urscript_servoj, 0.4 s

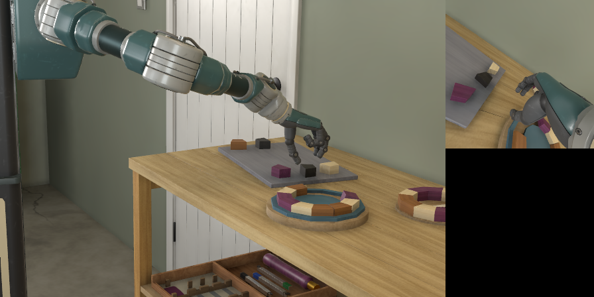R joints 71 62 -93 101 31 -38 64, 620 -245 97, 23 2 -97, 97 9 23, 41, tips 15 19 124, 24 75 126, 7 75 125, -10 40 66, -21 39 60. Torso joints 799. Base. Camera -103 -1838 565, 29 92 -25, 95 -30 2
servoj([1.2453, 1.0787, -1.6155, 1.7548, 0.5385, -0.6640, 1.1127])
rq_move(147)
set_thumb([0.015, 0.019, 0.124])
set_index([0.024, 0.075, 0.126])
set_middle([0.007, 0.075, 0.125])
set_ring([-0.010, 0.040, 0.066])
set_little([-0.021, 0.039, 0.060])
set_torso([0.799])
set_base([0.000, 0.000, 0.0000])

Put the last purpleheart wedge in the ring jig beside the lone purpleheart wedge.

servoj([1.3296, 0.8694, -1.7049, 1.8134, 0.5494, -0.9694, 0.9709])
rq_move(145)
set_middle([0.007, 0.076, 0.125])
set_ring([-0.010, 0.040, 0.065])
set_little([-0.021, 0.039, 0.059])
set_base([0.000, 0.000, 0.0002])
